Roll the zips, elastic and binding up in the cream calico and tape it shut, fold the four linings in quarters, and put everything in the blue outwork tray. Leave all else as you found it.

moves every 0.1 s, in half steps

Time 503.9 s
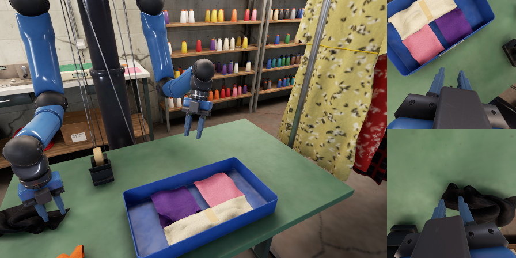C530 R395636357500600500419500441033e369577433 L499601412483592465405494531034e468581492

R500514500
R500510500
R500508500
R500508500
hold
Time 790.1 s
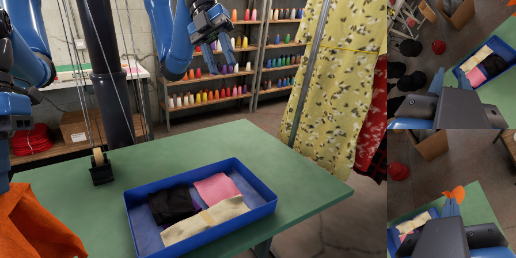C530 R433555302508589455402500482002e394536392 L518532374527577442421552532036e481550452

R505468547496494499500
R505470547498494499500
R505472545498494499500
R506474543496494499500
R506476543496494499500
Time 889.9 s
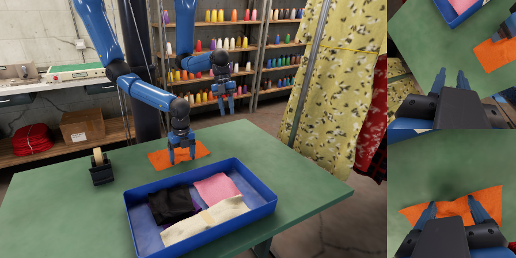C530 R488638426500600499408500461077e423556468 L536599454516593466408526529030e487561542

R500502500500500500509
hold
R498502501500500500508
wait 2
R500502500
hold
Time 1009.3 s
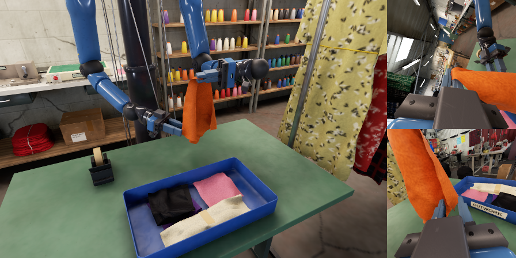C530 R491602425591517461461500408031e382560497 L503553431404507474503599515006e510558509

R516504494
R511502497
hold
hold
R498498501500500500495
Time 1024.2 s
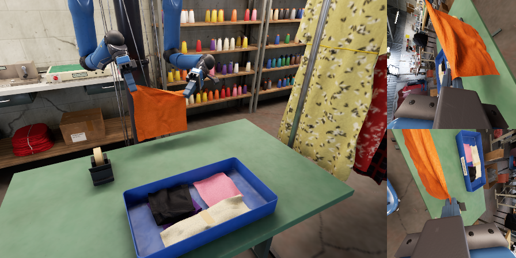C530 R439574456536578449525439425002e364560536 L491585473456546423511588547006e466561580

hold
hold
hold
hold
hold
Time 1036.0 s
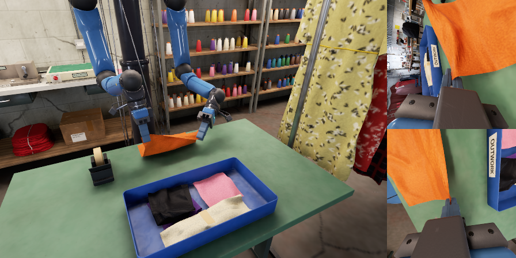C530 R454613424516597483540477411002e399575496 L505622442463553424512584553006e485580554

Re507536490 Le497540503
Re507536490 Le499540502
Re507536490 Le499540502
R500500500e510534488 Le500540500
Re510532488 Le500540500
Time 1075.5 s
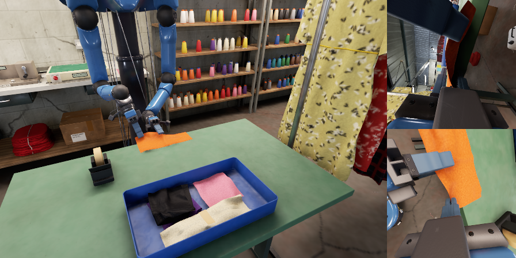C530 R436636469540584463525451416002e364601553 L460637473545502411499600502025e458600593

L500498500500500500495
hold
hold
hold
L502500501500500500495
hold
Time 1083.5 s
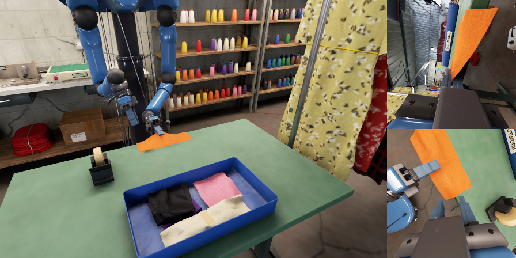C530 R432618469534588468509463407039e368600547 L460637473545502411499600502007e458600593

R508470480515526498503 L500498500498500499500
R508474480515528498500
R509478478515528498503 L500496500
R509482478515526500500
R508486480513526500500 L500496500498500499500
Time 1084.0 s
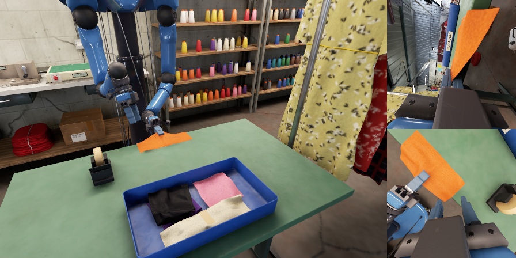C530 R434612463527592473484477404045e377598536 L460636473545501411499600501007e458600593

R509490484513528500500 L499494502
R512494487513532500505 L499492502
R517496491512532502500 L500492500
R522496490511532503500 L500492500498500499500
R530496492511532503500 L500492500
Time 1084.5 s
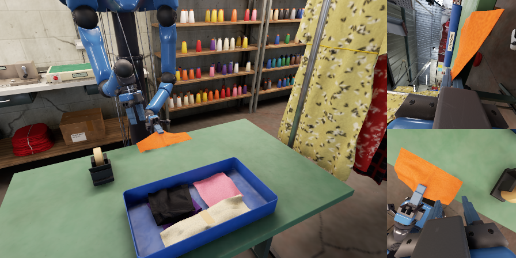C530 R439610460519596477456487411050e384594528 L460635473545500411500600500007e458600593

R533498495511532503504 L500492500
R536498498511532503500 L500490500
R540496500511534503500 L499490502499500498500
R541498502512532502500 L499490502
R541498504512532502504 L500488500
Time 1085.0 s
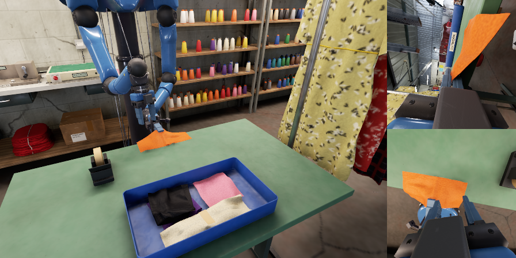C530 R450610459510598484430495428058e394589521 L460632473545499411501600499007e459601594

R540498506511532503500 L500488500
R538498507511532503500 L500488500498500499500
R534498510512532502500 L500486500
R531500509510532501500 L500486500
R528504511510524503500 L500488500
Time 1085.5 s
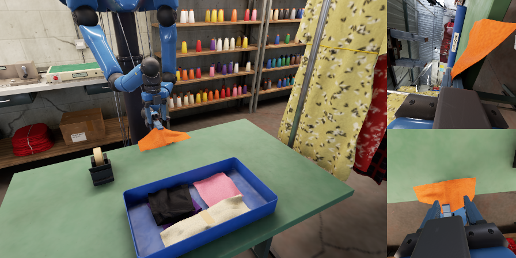C530 R459610462503600493412499452058e403583517 L460629473545498411501600498007e459601595

R523510513511510503503 L499486502498500499500
R519516512511502503500 L499486502
R519524512509500505500 L498486499498500499500
R514520508507500504500 L498490499
R505508506
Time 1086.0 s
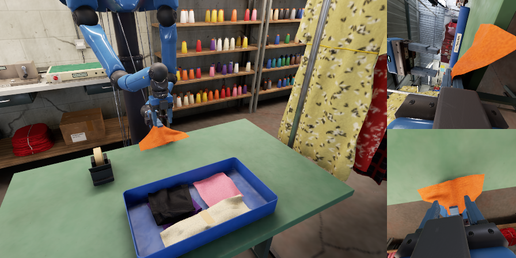C530 R464615465499600502411499455061e407579515 L460626473545497411501600497007e460601596

hold
hold
R500500500
hold
hold
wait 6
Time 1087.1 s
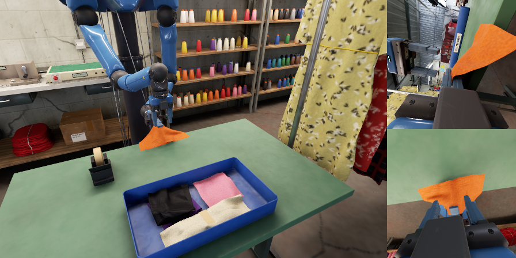C530 R464615465499600501411500455061e407579515 L460626473545497411501600497007e460601596

R499504502504500501500 L502500501506500502500
R499510502510498503497 L502500501511500505500
R499514502511498503500 L500500500513500506500
R499514502511500505500 L500500500515500507500
R499514502509500505500 L500500500514500508500
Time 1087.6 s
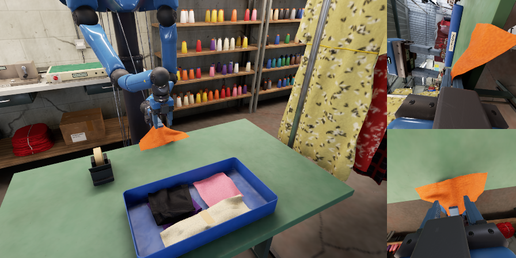C530 R464618465495599510411500454058e409576512 L460626473545509411496600508007e460601598

R499512502509498505500 L500500500512500508500
R499514504511498505500 L500502500513500506500
R499514504511500503500 L500502500513500506500
R498512501510500503497 L500502500515500507500
R498514501507500504500 L498500499515500507500
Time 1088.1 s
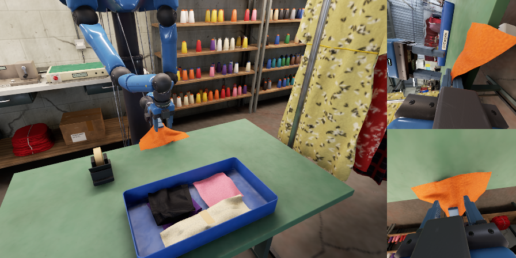C530 R464622466491598520412501453057e411573509 L460626473544523413490597521007e461601599

R499514504507500504500 L498500499513500506500
R499514504508500502500 L499502502513500506500
R499514504508500502500 L501502502512500508500
R499512504507500504500 L500500500512500508500
R499506504
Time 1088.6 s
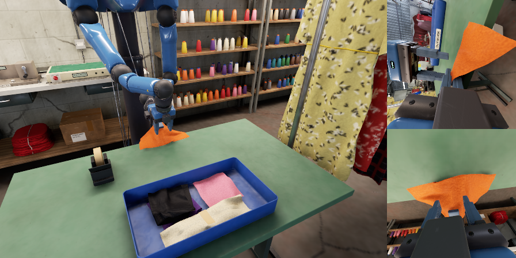C530 R463626467488596526411501454055e413569507 L460627473542535417484594531007e460601598

R499502502 L500500500504500501500
hold
hold
hold
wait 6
R499512504500500500497 L499496502498500499500
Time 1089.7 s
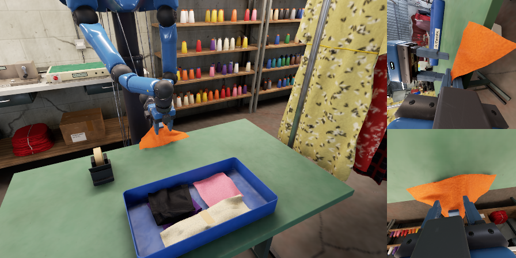C530 R463626467488596526411501454055e413570507 L460627473542536417484593532007e460601598

R496524505 L499494502496500499500
R496526507 L499494502
R496520505 L500494500497500497500
R498518506500500500494 L500494500
R498516506 L499496502496500499500
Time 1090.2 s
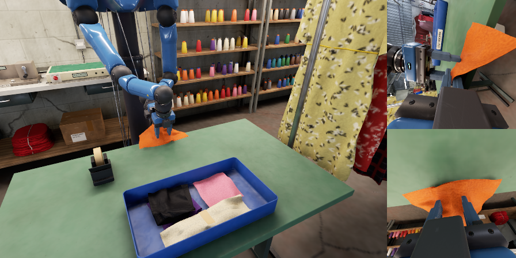C530 R463633469487596526411501453049e412571508 L460625474543533416485594529007e460601599

R499516504500500500497 L499496502496500499500
R497514503 L500496500497500497500
R498508501
R499506502 L500498500496500499500
hold
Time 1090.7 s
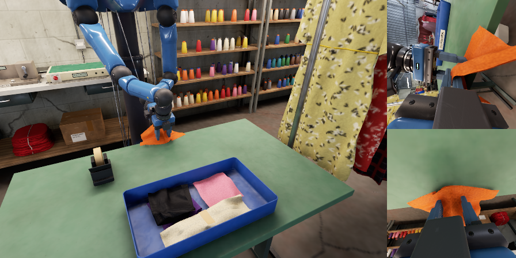C530 R462636469488596526411501453046e412572508 L460625474543529415487596526007e461601599

hold
hold
R498500499500500500495
hold
hold
R500498500500500500497
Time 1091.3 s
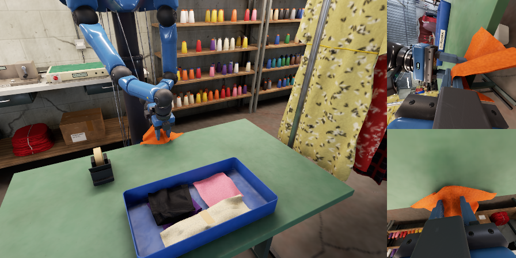C530 R462636469488596526411501453038e411572508 L460625474543529415487596526007e461601599

hold
hold
R500500500500500500496
hold
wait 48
R499500502500500500495
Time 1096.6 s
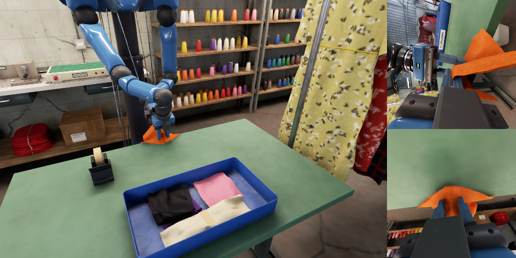C530 R462636469488596526411501454034e412572508 L460625474543529415487596526007e461601599

hold
hold
hold
R500498500500500500497
hold
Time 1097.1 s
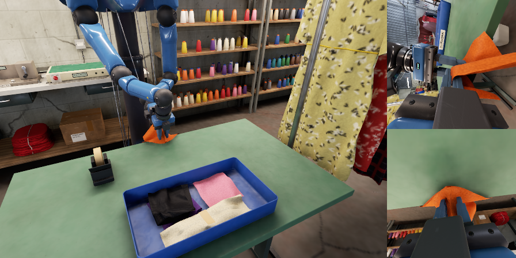C530 R462636469488596526411501454026e411572508 L460625474543529415487596526007e461601599

hold
hold
hold
hold
hold
hold
R500500500
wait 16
L500498500500500500505
L499496502497500497503
L499494502491500495512
L498494501489500495500
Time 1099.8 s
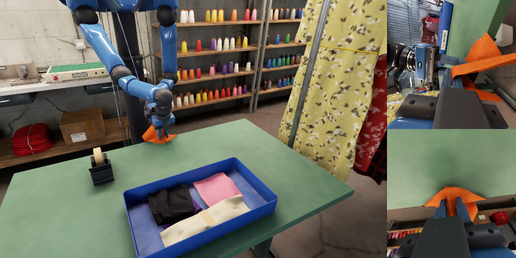C530 R462636469488596526411501454026e411572508 L460624474544525414489597522011e461601599

R500500500500500500497 L498492501491500495515
R500500500500500500496 L498492501
L499494502498500499510
L499496502
L499496502
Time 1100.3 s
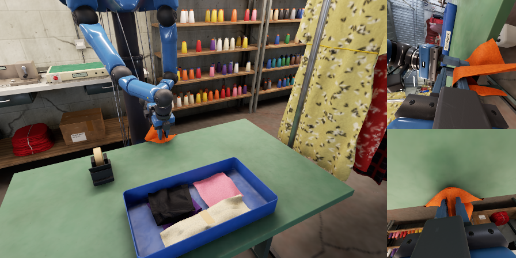C530 R462636469488596526411501454022e412572508 L459622474544521413491598519026e461601600

hold
hold
R500498500500500500497 L500500500500500500503
hold
L500498500
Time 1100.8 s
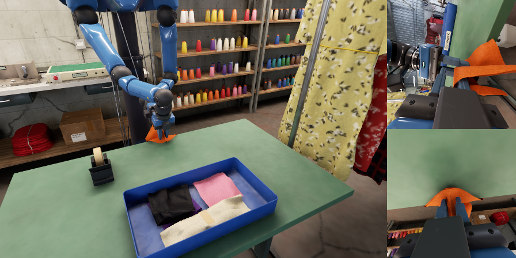C530 R462635469488596526411501454019e412572508 L459622474544521413491598519029e461601600

hold
hold
hold
R500500500500500500497
R500500500500500500508
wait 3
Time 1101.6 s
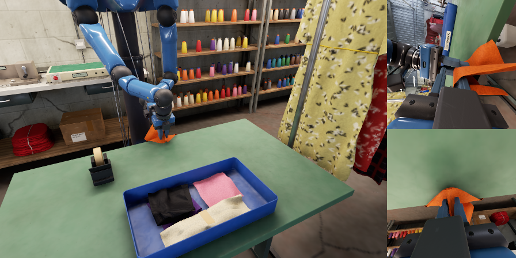C530 R462636469488596526411501454017e412572508 L459622474544521413490598519029e461601600

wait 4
R500496500
R500494500
R501492498
R501490498
R501490498
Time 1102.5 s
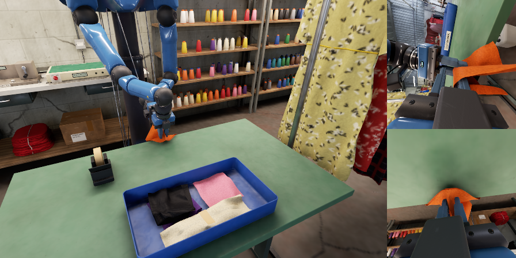C530 R462634469487596526411501454017e412571508 L459622474544521413490598519029e461601600

R501492498
R503492497
R503492497
R501494498
hold
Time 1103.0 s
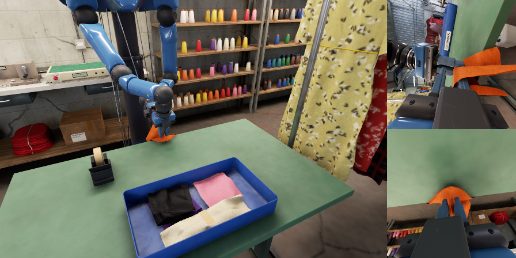C530 R463632468487596526411501454017e412571507 L459622474544521413490598519029e461601600

hold
hold
R499500502500500500495
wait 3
R500500500500500500496
hold
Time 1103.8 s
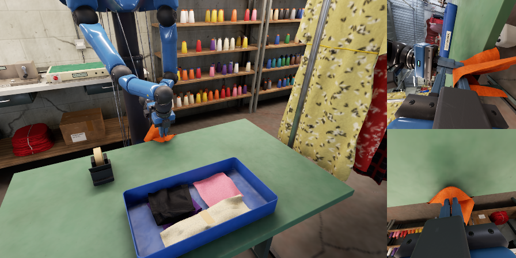C530 R463632468487596526411501454008e412571508 L459622474544521413490598519029e461601600

R500498500500500500497
hold
hold
hold
hold
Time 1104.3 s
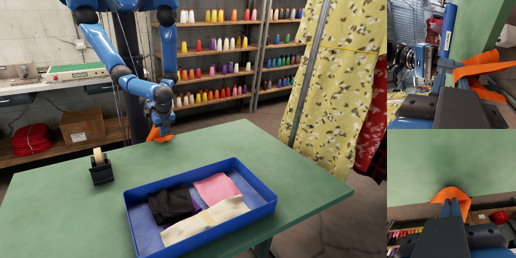C530 R463632468487596526411501454006e412571508 L459622474544521413490598519029e461601600

R500500500
hold
hold
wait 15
R500500500500500500497
hold
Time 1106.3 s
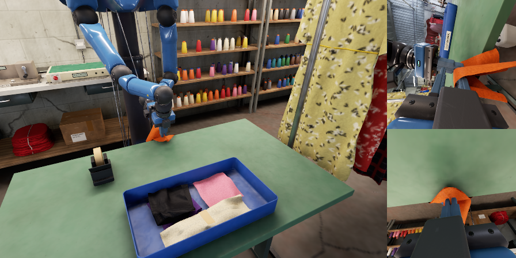C530 R463632468487596527411501454003e412571507 L459622474544521413490598519029e461601600

R500498500500500500505
hold
R500500500500500500511
R500500500
hold
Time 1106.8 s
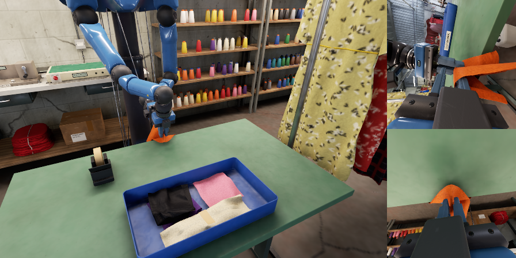C530 R463632468487596527411501454014e412570507 L459622474544521413490598519029e461601600

hold
R500500500500500500506
hold
R499498502
R499498502502500501500
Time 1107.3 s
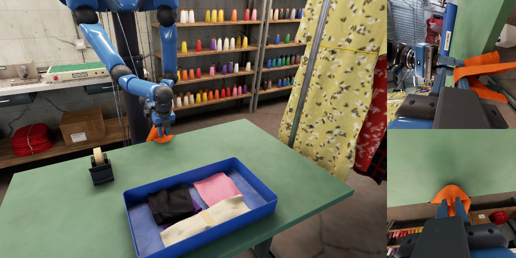C530 R463632468487596527411501454020e412571507 L459622474544521413490598519029e461601600

R500498500506500502500
R501496498506500502500
R501494498506500502500
R501494498506500502500
R501494498505500504500
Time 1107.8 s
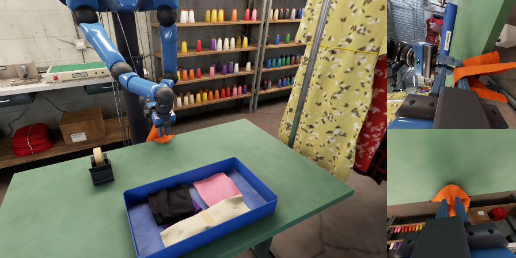C530 R463631468485594532411502454020e414566505 L459622474544521413490598519029e461601600

R501494498505500504500
R501492498
hold
hold
R500500500
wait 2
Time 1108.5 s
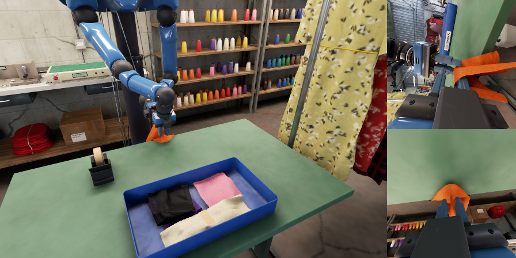C530 R463630467484593534411502454020e416564503 L459622474544521413490598519029e461601600

R500502500
R498504501
R498504501
R498504501
R498504501
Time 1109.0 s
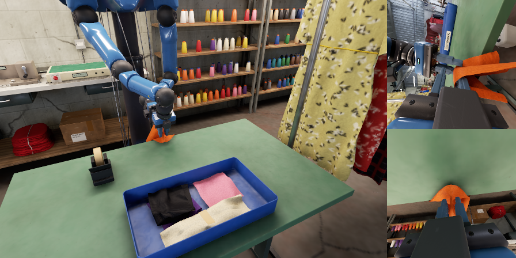C530 R463631468484593534411502454020e415564503 L459622474544521413490598519029e461601600

R498506501500500500495
hold
hold
hold
R500498500500500500495
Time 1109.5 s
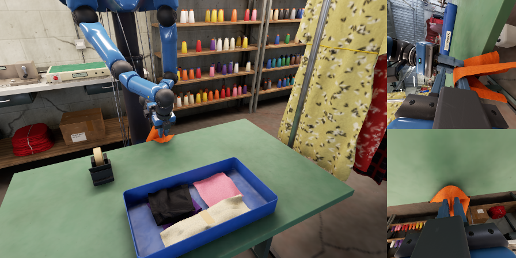C530 R462632468484593534411502454015e415564503 L459622474544521413490598519029e461601600

hold
R500500500500500500497
hold
R500498500500500500497
hold
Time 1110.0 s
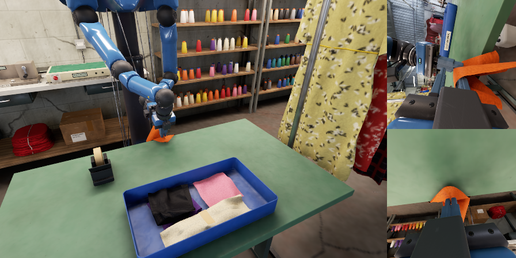C530 R462632468484593534411502454003e415564503 L459622474544521413490598519029e461601600

hold
hold
hold
R500500500500500500504
hold
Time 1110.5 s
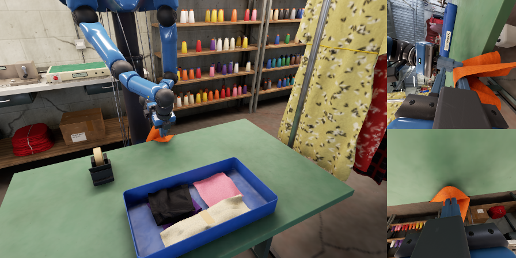C530 R462632468484593534411502454003e415564503 L459622474544521413490598519029e461601600

hold
hold
hold
hold
hold
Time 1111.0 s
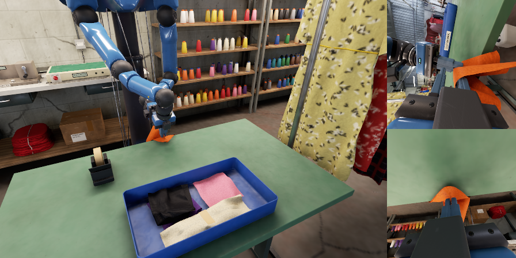C530 R462632468484593534411502454003e415564503 L459622474544521413490598519029e461601600

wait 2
L499504502
L498508506
L496508507
L495504509
L492502514
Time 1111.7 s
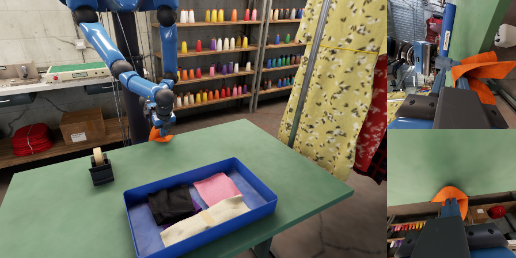C530 R462632468484593534411502454003e415564503 L459624476544521413490598519029e461601601

L489500522
L485498529
L484496533
L481496536
L481498536
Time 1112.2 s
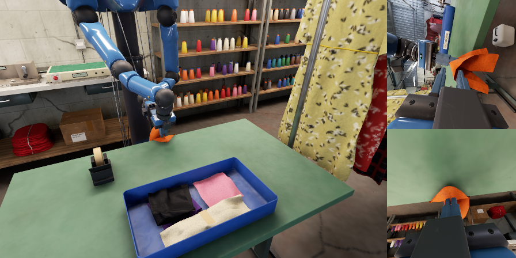C530 R462632468484593534411502454003e415564503 L455623484544521413490598519029e464600606

R501496498493500496500 L484496533
R501490496487500494500 L489498528
R501482498483500493500 L494496525500502500500
R502474499483500493500 L501496525500506500500
R503474497483500493500 L509498526500508500500
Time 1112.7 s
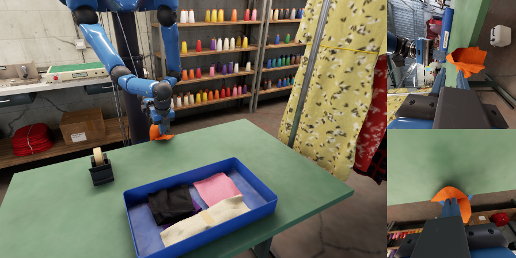C530 R463628467490597523412501453003e411572509 L452622492542521412491598519029e468600611

R503476497485500493500 L517498528500506500500
R501478496485500493500 L519498527500506500500
R502480494483500493500 L520500523500506500500
R502482494484502491500 L516500517498506499500
R502482492484502491500 L509498513498506499500
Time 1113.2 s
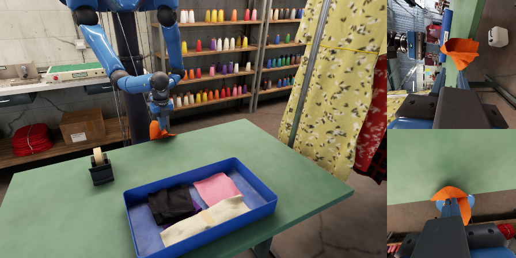C530 R463622465497600508411501454003e407578514 L457622498537521409492598519029e472597621

R502484492483500493500 L505498506500504500500
R504484493483500493500
R504484493483502493500 L500500500
R504484495485502493500
R501490496491500495500
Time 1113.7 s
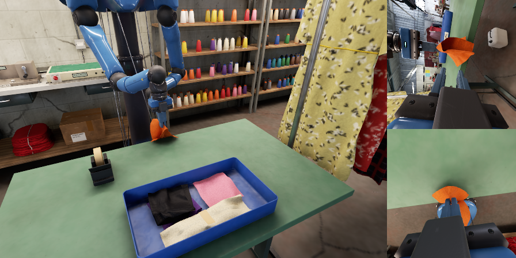C530 R464618463504600492411500455003e404583518 L458622499535521409492598520029e473597623

R501498498496500499500
hold
R500500500
hold
hold
hold
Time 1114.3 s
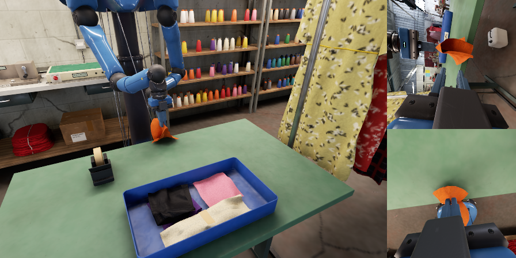C530 R464617463504599490411500455003e404583519 L458622499535521409492598520029e473597623

R500494500 L500494500
R500480500e500482500 L500480500e499482502
R500464500e500464500 L500464500e499464502
R499452502e500456500 L500452500e499456502
R498452501e501458498 L499450502e501458502
